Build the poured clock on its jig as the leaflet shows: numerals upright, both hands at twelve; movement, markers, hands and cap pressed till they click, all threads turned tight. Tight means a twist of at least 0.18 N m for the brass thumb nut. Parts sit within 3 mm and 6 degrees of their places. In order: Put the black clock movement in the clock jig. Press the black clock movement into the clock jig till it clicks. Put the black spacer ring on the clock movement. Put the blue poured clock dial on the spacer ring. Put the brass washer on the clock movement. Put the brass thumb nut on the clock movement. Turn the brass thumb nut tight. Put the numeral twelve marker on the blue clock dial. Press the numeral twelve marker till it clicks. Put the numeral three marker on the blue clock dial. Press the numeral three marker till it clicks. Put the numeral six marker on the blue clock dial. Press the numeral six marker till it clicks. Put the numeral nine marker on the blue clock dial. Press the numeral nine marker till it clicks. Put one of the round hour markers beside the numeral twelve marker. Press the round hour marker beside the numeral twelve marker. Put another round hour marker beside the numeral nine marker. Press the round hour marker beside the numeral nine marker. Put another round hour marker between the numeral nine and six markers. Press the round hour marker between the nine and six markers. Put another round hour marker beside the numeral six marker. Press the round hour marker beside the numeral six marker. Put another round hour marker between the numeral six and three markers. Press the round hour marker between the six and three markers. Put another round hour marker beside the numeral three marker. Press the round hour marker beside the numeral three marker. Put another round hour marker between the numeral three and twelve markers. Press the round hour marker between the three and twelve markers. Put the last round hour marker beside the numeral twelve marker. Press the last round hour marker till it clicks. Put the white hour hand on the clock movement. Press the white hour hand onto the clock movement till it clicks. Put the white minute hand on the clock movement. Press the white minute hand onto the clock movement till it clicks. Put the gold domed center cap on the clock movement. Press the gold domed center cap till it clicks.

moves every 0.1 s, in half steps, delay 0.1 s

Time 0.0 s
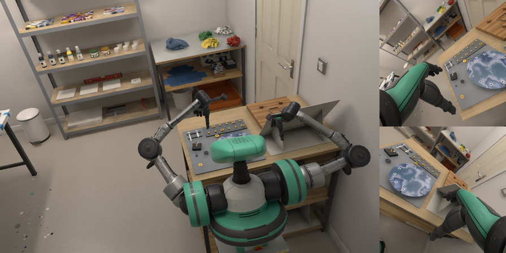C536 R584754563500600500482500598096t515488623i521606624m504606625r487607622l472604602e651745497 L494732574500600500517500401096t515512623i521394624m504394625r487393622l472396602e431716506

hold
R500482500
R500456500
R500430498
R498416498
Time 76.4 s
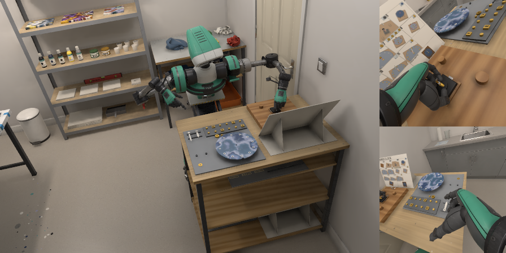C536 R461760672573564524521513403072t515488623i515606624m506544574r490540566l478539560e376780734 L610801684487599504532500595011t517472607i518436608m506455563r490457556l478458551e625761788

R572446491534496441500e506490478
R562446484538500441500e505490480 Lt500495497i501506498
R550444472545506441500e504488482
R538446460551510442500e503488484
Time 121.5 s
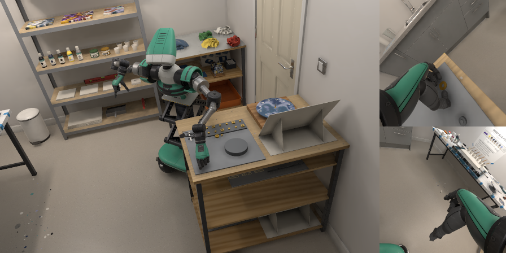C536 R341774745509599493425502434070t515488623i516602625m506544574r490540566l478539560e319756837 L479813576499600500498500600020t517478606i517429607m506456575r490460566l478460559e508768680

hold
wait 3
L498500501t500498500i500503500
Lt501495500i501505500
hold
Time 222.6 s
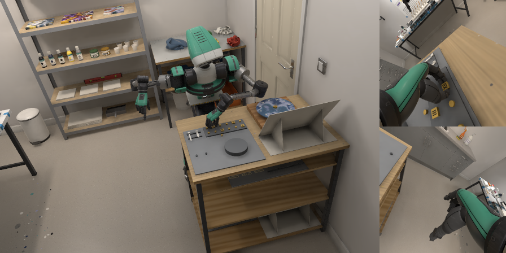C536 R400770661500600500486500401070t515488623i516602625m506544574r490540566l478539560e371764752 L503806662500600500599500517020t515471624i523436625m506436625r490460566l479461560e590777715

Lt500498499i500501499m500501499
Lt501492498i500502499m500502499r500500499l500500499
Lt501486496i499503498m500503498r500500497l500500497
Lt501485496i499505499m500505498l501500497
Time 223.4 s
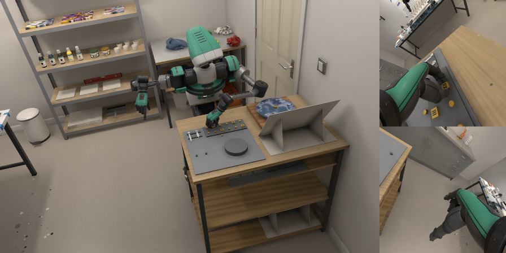C536 R400770661500600500486500401070t515488623i516602625m506544574r490540566l478539560e371764752 L503806661500600500599500517016t515469624i523437625m507437625r491460561l479460555e590777715

Lr499500497l500500498
hold
Lt501494499i500503500m500503499r500499500
Lt500501500i500499500m500499500r501500502l500500501
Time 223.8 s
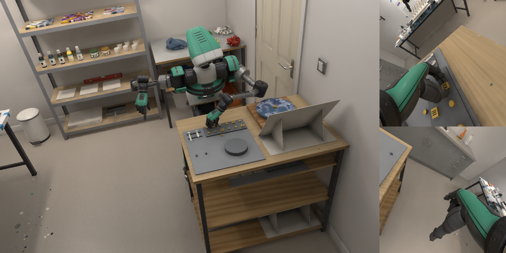C536 R400770661500600500486500401070t515488623i516602625m506544574r490540566l478539560e371764752 L503806662500600500599500517016t515469624i523437625m507438625r490460558l479460553e590777715

hold
L499500502t500501500i500498500m500498500r500500501
Lt500502500i500498500m500498500
Lt500503500i500497500m500496500
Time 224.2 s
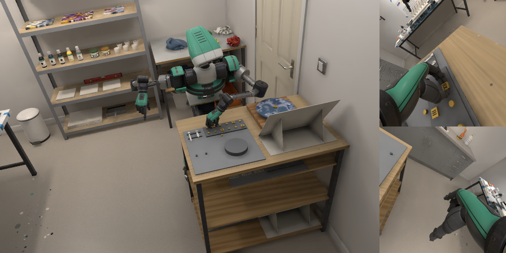C536 R400770661500600500486500401070t515488623i516602625m506544574r490540566l478539560e371764752 L503806662500600500599500517020t515471624i524436625m507436625r491460560l479460554e590777715

Lt500504500i500496500m500496500
Lt500504500
Lt500502500m500499500
hold
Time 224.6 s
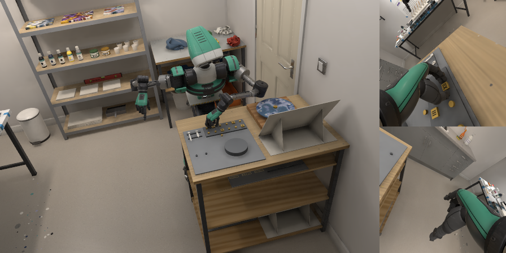C536 R400770661500600500486500401070t515488623i516602625m506544574r490540566l478539560e371764752 L503806662500600500599500517027t515475624i524432625m507432625r491460560l479460554e590777715

L500496500
L500494500t500499500
L501492498i500501500m500499500r500500502l500500502
L501492498i500501500l500501503
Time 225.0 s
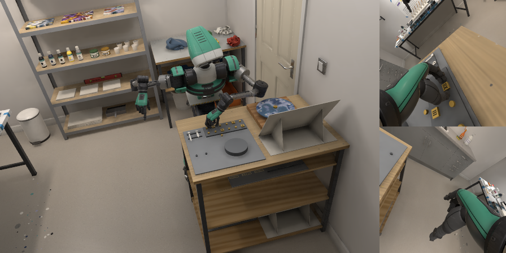C536 R400770661500600500486500401070t515488623i516602625m506544574r490540566l478539560e371764752 L503806662500600500599500517028t515475624i524432625m507432625r491459560l479460554e590777715

L500492500t500501500i500499500r500501503l500501504
Lt500501500i500499500r499500502
Lr499500502
Lr500500502l501500501
Lr500500502
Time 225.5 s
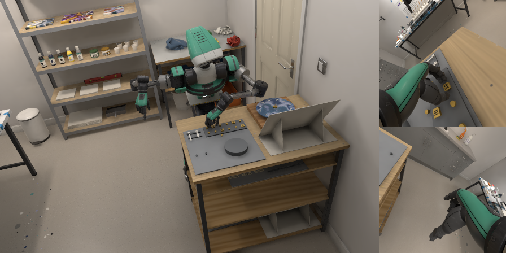C536 R400770661500600500486500401070t515488623i516602625m506544574r490540566l478539560e371764752 L503804661500600500599500517029t515475624i524431625m507431625r490460565l479461559e590776715

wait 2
L500502500
L499504502
L501506503
L502508501
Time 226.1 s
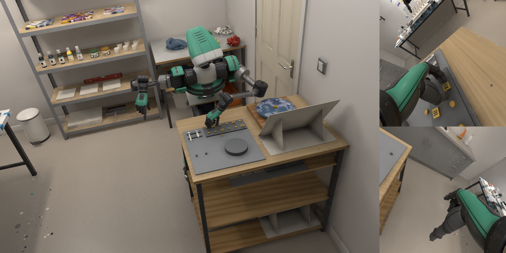C536 R400770661500600500486500401070t515488623i516602625m506544574r490540566l478539560e371764752 L503805662500600500599500517029t515475624i524431625m507431625r490460566l479461559e590776715

L500508500
L500506500
L500500500
Lm499500500
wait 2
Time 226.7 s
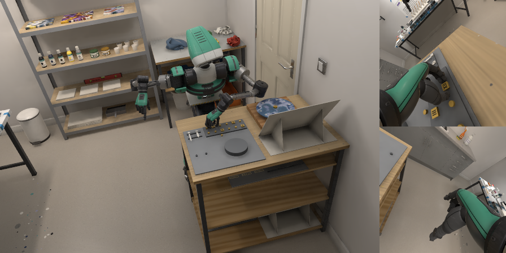C536 R400770661500600500486500401070t515488623i516602625m506544574r490540566l478539560e371764752 L503806662500600500599500517029t515476624i524432625m506431625r490460566l479461559e590777715

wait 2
Lt500499500
Lt500495500i500504500m500504500
hold
Lt500495500i500505500m500504500
Lt500495500i500505500m500504500
Li500505500m500504500
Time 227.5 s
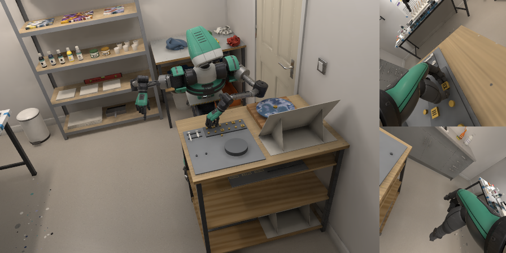C536 R400770661500600500486500401070t515488623i516602625m506544574r490540566l478539560e371764752 L503806662500600500599500517021t515471624i524435625m506435625r490460566l479461559e590777715

Lt500500499i500501500m500505500
Lt500495498i500502499m500501499
Lt501490497i499503498m500502498r500500498l500500499
Lt501485496i499506498m500504498r500500497l500500497
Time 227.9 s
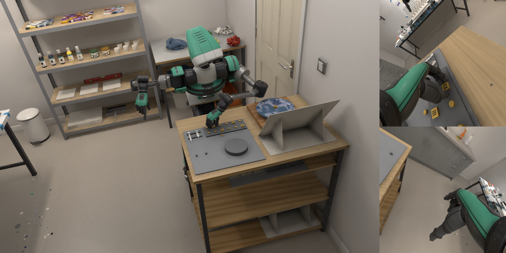C536 R399770661500600500486500401070t515488623i516602625m506544574r490540566l478539560e371764752 L503806662500600500599500517018t515471624i524438625m506437625r490460566l479461559e590777715

Lr500500497
Lt501488497m500506498r500500497l501499497
Lr500500497
Lr500500497l501499498
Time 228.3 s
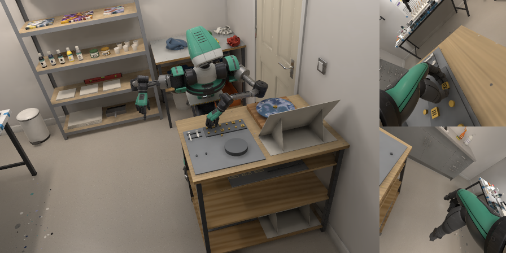C536 R400770661500600500486500401070t515488623i516602625m506544574r490540566l478539560e371764752 L503806662500600500599500517016t515469624i524437625m506437625r490460562l479461556e590777715

Lr500500497l500500498
Lt501489497m500505498l500500498
Lt501495499i500503499m500502499r500500499l500500499
Lt500501500i500499500m500499500r500500502l500500501
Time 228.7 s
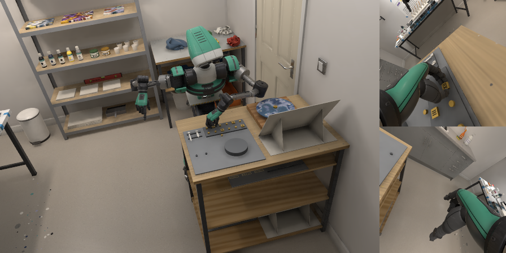C536 R400770661500600500486500401070t515488623i516602625m506544574r490540566l478539560e371764752 L503806662500600500599500517016t515469624i524438625m506437625r490460558l479460553e590777715

Lt500501500r500500502
Lt500502500i500498500m500498500
Lt500502500i500498500m500498500l501500501
Lt500504500i500496500m500496500
Li500496500
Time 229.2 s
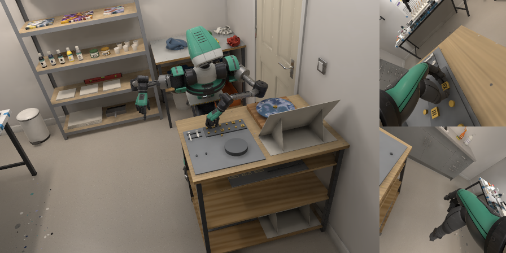C536 R400770661500600500486500401070t515488623i516602625m506544574r490540566l478539560e371764752 L503806662500600500599500517021t515471624i524436625m506435625r490460560l479460554e590777715

Lt500503500i500496500
Li500499500
hold
L500496500t500499500
L500494500t500499500
